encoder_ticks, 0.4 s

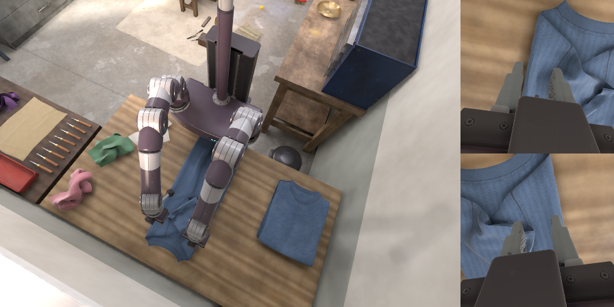R joints -23 44 19 63 -9 40 29, 588 8 906, 25 0 -97, 0 -100 0, 36. L joints 1 34 25 72 0 34 -3, 595 199 915, 26 0 -97, -1 -100 -1, 37. Torso joints 677. Base. Camera 537 261 1884, -36 -10 -93, -43 90 7
1785,2546,2265,2767,1946,2508,2381,36,2064,2439,2329,2863,2053,2435,2019,37,677,0,0,2048

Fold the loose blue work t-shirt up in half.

1782,2536,2270,2777,1942,2503,2387,36,2066,2427,2334,2873,2055,2429,2016,37,677,24,-18,2048
